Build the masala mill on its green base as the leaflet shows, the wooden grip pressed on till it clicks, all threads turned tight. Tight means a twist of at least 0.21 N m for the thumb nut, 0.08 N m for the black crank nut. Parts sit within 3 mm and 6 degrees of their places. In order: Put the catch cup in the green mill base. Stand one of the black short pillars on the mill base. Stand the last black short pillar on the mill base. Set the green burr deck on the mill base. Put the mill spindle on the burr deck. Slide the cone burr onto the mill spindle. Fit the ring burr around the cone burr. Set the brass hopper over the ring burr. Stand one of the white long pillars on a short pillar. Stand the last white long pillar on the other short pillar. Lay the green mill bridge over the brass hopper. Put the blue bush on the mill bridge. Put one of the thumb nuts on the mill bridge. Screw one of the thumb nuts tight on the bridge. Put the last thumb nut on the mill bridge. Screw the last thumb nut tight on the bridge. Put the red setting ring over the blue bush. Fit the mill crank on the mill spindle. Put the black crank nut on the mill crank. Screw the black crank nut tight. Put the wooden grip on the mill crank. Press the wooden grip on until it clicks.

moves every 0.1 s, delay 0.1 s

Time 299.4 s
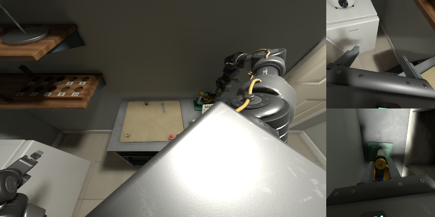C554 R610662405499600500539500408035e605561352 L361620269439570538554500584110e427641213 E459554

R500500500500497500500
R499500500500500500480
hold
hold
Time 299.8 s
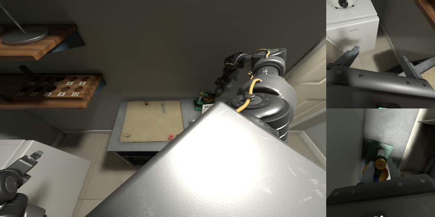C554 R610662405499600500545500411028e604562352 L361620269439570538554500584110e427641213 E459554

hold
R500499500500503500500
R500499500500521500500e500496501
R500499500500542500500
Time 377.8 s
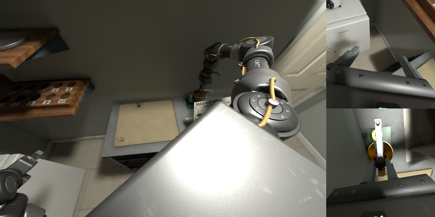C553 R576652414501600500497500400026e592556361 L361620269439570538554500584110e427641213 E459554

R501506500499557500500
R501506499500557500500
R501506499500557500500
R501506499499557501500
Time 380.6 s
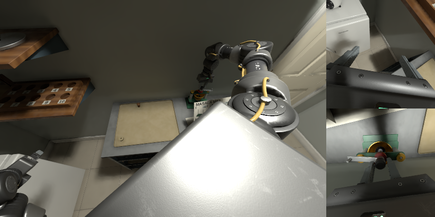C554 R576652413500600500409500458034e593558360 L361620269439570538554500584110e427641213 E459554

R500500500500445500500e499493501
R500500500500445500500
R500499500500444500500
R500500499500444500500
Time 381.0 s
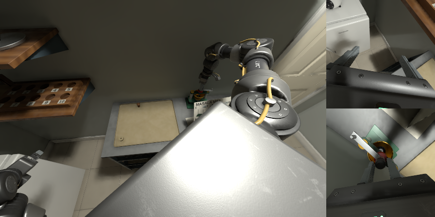C554 R576652413500600500463500407034e592556361 L361620269439570538554500584110e427641213 E459554

R500500500500444500500
R500500500500444500500
R500500500500443500500
R500500500500444500500
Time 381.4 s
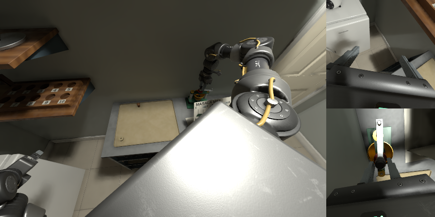C554 R576652413500600500538500408034e592555361 L360620269439570538554500584110e427641213 E459554

R500500500500444500500
R500500500500448500500e498493501
R500500500500466500500
R500499499500485500500
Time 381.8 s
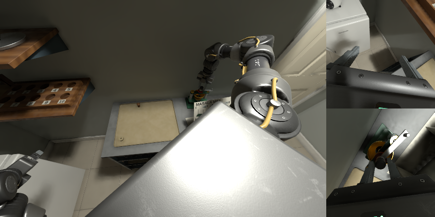C554 R576652413500600500587500451034e592553361 L361620269439570538554500584110e427641213 E459554

hold
R500500500500500500481
hold
hold
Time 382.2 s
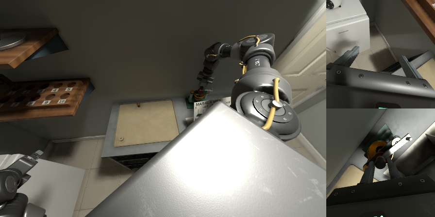C554 R576652413500600500588500453027e592553361 L360620269439570538554500584110e427641213 E459554

hold
hold
R500501499
R500502499500504500500
R500503499500521500500
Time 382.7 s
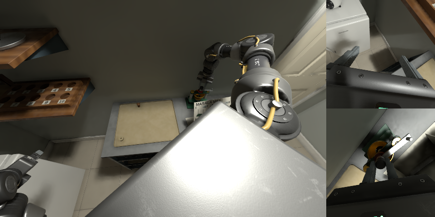C554 R576652413500600500588500452027e592553361 L361620269439570538554500584110e427641213 E459554

R500504500500541500500
R500504500500554500500
R500504500499556500500
R501505500499557500500
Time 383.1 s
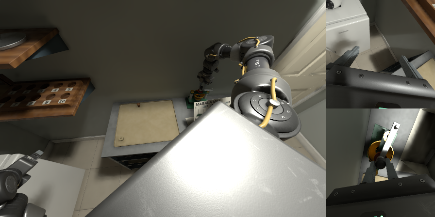C553 R576652414501600500542500409027e592555361 L361620269439569538554500584110e427641213 E459554

R501505500500556500500
R501505499500557500500
R501506499500557500500
R501506500499557501500
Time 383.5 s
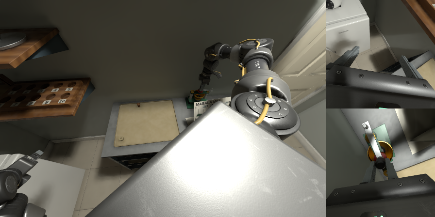C553 R576652414501600501467501405027e593557361 L361620269439570538554500584110e427641213 E459554

R501506500499557501500e498504502
R500506499499557500500e498502501
R500506499499557500500
R500506499499557500500
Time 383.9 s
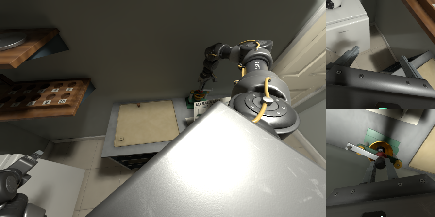C553 R576652414500600500407501464027e593558361 L361620269439569538554500584110e427641213 E459554

R501506499499557501500
R501506499499556501500
R500506499499557501500
R500506499499557500500
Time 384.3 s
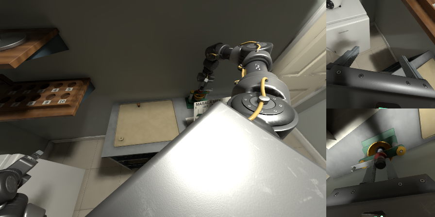C553 R577652414500600500404500529027e593560361 L361620269439570538554500584110e427641213 E459554

R500506499499553500500
R500506499499536501500
hold
R500506500499504500500
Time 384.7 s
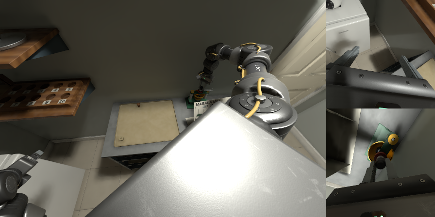C553 R577652414500600500430500572027e593561360 L361620269439570538554500584110e427641213 E459554

hold
hold
R500503499
R500501499500500500510
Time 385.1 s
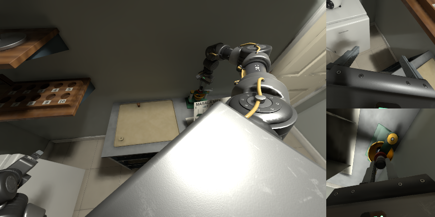C553 R576652414500600500431500572027e593561360 L361620269439570538554500584110e427641213 E459554

R500500500500500501508
hold
hold
R500499499500497500500
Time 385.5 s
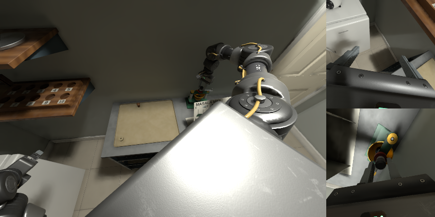C554 R576652413499600500431499572035e594561359 L360620269439570538554500584110e427641213 E459554

R500500499500479500500e499495502
R500500500500459500500
R500500500500447500500
R500500500500444499500
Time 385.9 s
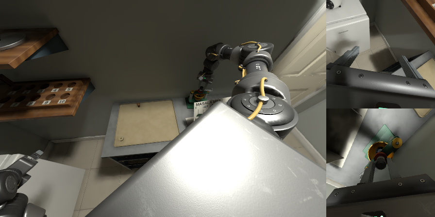C554 R576652413499600500406499535035e593559360 L361620269439570538554500584110e427641213 E459554

R500500500500444499500
R500499500500444500500
R500500500500444500500
R500500500500444500500
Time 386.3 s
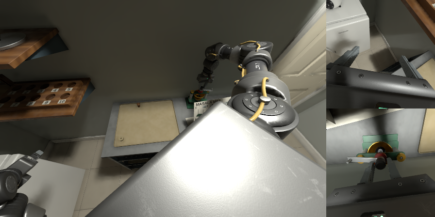C554 R576652413500600500409500460035e593558360 L361620269439570538554500584110e427641213 E459554

R500500499500444500500
R500499499500444500500e500494501
R500500500500444500500
R500500500500444500500
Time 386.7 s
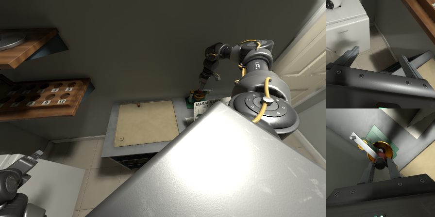C554 R576652413500600500462500407035e592557361 L360620269439570538554500584110e427641213 E459554

R500500500500444500500
R500500500500443500500
R500500500500444500500
R500500500500444500500e498493501
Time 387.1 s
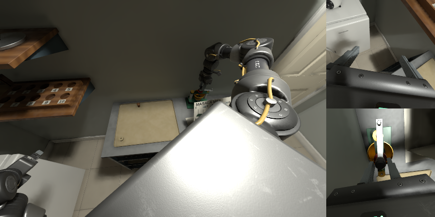C554 R576652413500600500537500407035e592556361 L360620269439570538554500584110e427641213 E459554

R500499500500444500500
R499499500500448500500
R500500499500466500500
R500500499500485500500
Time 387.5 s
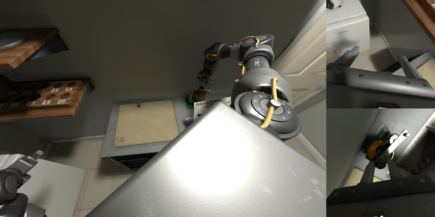C554 R576652413500600500586500450035e592554361 L361620269439570538554500584110e427641213 E459554

R500500500
R500500500501500500481
hold
hold
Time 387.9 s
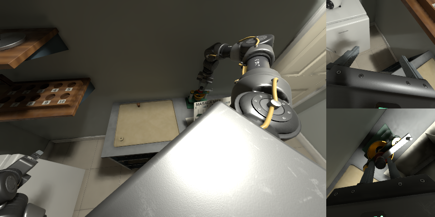C554 R576652413500600501588500452027e592554361 L361620269439570538554500584110e427641213 E459554

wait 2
R500501500
R500502500500504500500
R500503500500521500500
R500503500500541500500
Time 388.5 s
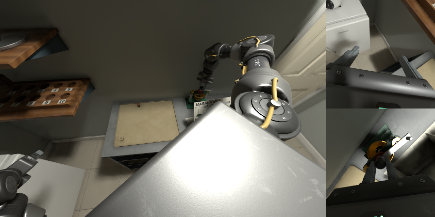C553 R576652413500600501586500449027e592554361 L361620269439570538554500584110e427641213 E459554

R500504500500553500500
R500504500499556500500
R501504500500557500500
R501505500500557500500
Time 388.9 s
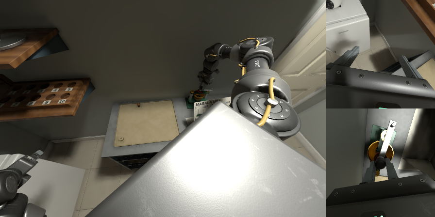C553 R576652414501600500533500406027e592556361 L361620269439569538554500584110e427641213 E459554

R501505499500557500500
R501505499499557500500e498503501
R501505500499557500500
R501505500499557500500
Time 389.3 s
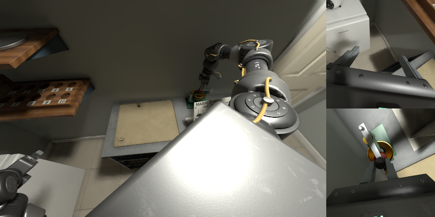C553 R576652414500600500458500409027e592557361 L361620269439570538554500584110e427641213 E459554

R501505499500557500500
R501505499500557500500
R500505499500557500500
R500505499499557500500
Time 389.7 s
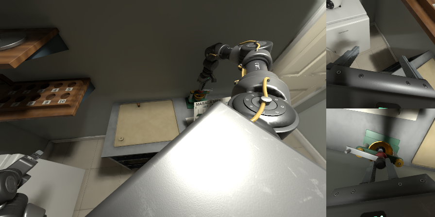C553 R576652414500600500407500464027e593559361 L361620269439570538554500584110e427641213 E459554

R500505499499557501500
R500505499499557501500e499502501
R500505499500557500500
R500505499499553500500
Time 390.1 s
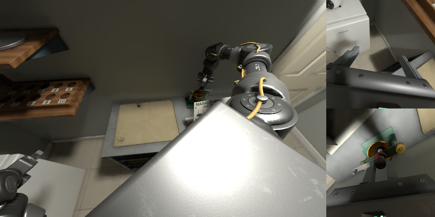C553 R576653414500600500412500548027e593560361 L361620269439569538554500584110e427641213 E459554

R500505499499535501500
hold
R500505499500503500500
hold
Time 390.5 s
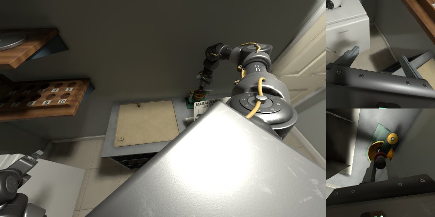C553 R576653414500600500431499572027e593560360 L361620269439569538554500584110e427641213 E459554

hold
hold
R500503499499500500500
R500500499499500500510
R500500499499500500508
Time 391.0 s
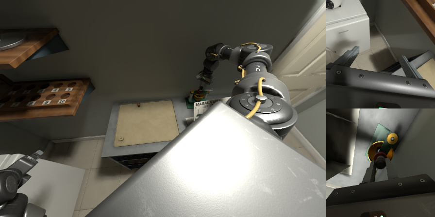C554 R576653413500600500431500572027e593560360 L361620269439570538554500584110e427641213 E459554

hold
hold
R500499499500497500500
R500499500500479500500
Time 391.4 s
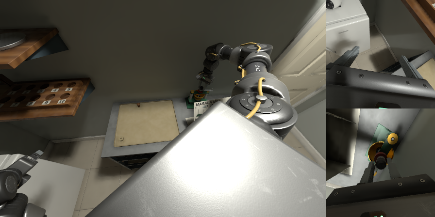C554 R576652413500600500430500572035e593560360 L361620269439570538554500584110e427641213 E459554

R500500500500459500500
R500500500500447500500
R500500500500444500500
R500499500500443500500
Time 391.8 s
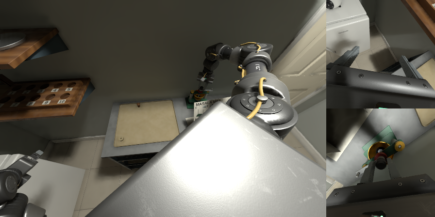C554 R576652413500600500401500516035e593560360 L361620269439570538554500584110e427641213 E459554

R500500500500444500500
R499500500500444500500e498495503
R499500500500444500500
R500500500500444500500
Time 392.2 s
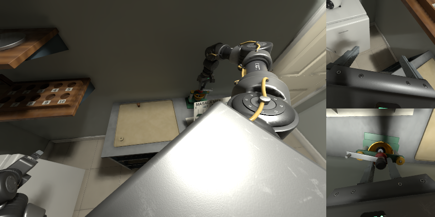C554 R576652413500600500418500443035e593558360 L360620269439570538554500584110e427641213 E459554

R501500499500444500500
R500500500500444500500
R500500500500444500500
R500500500500444500500e499494500
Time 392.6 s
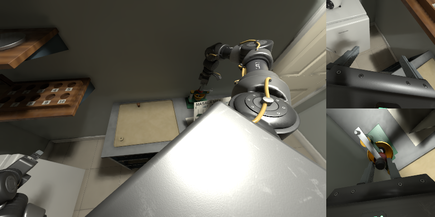C554 R576652413500600500480500402035e592557361 L360620269439570538554500584110e427641213 E459554

R500500499500444500500
R499499500500443500500
R500499500500444500500
R500500500500443500500
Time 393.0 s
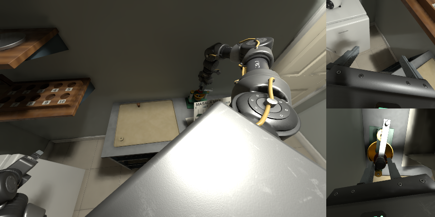C554 R576652413500600500554500416035e592555361 L361620269439570538554500584110e427641213 E459554

R500500500500447500500
R500500500500465500500
hold
hold
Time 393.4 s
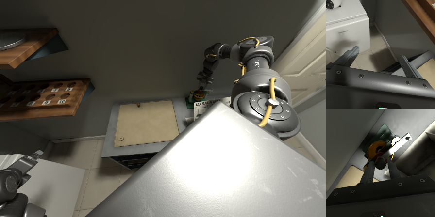C554 R576652413500600500588500452035e592555361 L361620269439570538554500584110e427641213 E459554

R500500499500500500481
hold
hold
hold
R500500500
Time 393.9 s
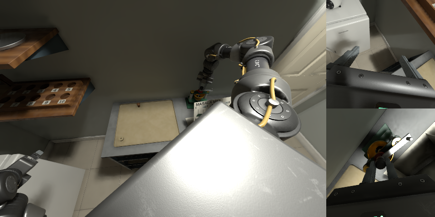C554 R576653413500600500588500452026e592555361 L361620269439570538554500584110e427641213 E459554

R500501500
R500502500500504500500
R500503500500521500500
R500503500500541500500
R500504500500553500500e500502499
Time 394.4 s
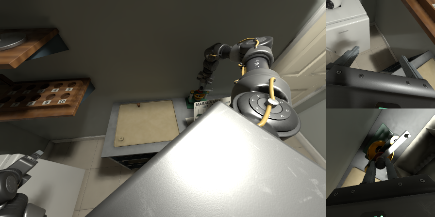C553 R576653414500600500572500431026e592556361 L361620269439570538554500584110e427641213 E459554

R500504500500555500500e500502499
R500505500500556500500e499502501
R501505500500556500500e500504500
R501505500500557500500
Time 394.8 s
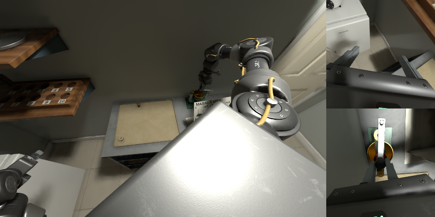C553 R576653414500600500506500400026e592556361 L361620269439569538554500584110e427641213 E459554

R501506500499557500500
R501506500499556500500
R501506500499556500500
R501506499499557500500
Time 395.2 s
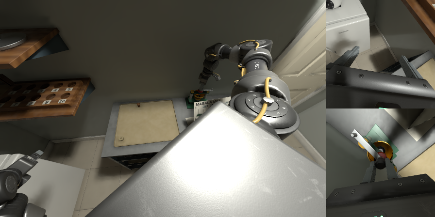C553 R576653414500600500436500423026e592558361 L361620270439570538554500584110e427641213 E459554

R501506499499557500500
R500506499499557500500
R500506499499553500500
R500506499499535500500
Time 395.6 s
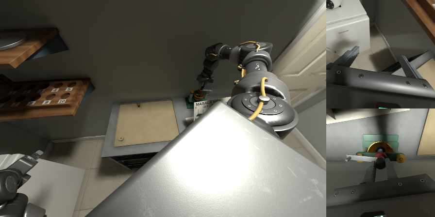C553 R576653414500600500401500488026e593560361 L361620269439570538554500584110e427641213 E459554

R500506500499516500500
hold
hold
R500503499
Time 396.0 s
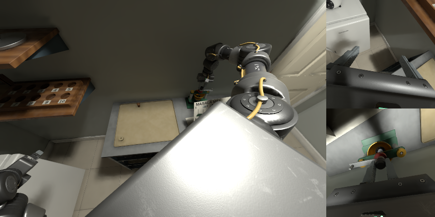C553 R576653414500600500400500502026e593560361 L361620270439570538554500584110e427641213 E459554

R500501499500500500510
R501500500500500500508
hold
R500500499
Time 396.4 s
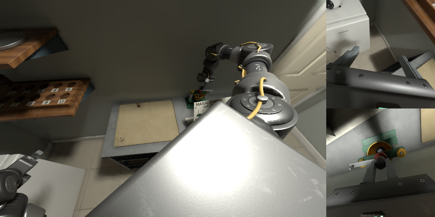C554 R576652413500600500400500502026e593560360 L360620269439570538554500584110e427640213 E459554

R500500499
hold
hold
hold
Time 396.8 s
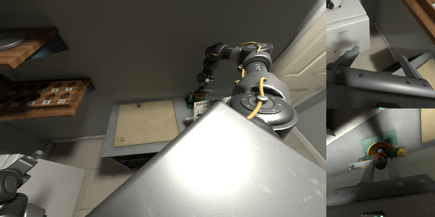C554 R576653413500600500400500502034e593560360 L361620269439570538554500584110e427640213 E459554

R500500500500497500500
R500500500500481500500
R499499500500463500500e499495501
R499499500500452500500
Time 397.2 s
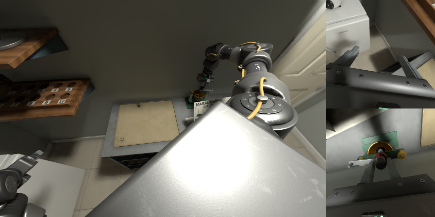C554 R576653413500600500402500478034e593559360 L361620269439570538554500584110e427641213 E459554

R500499500500449500500
R500500499500449500500
R500500499500449500500
R500500500500449500500
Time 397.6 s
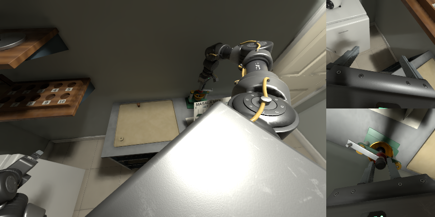C554 R576653413500600500440500420034e593558360 L361620269439570538554500584110e427641213 E459554

R500500500500453500500
R500500500500469500500
hold
R500500500500497500500
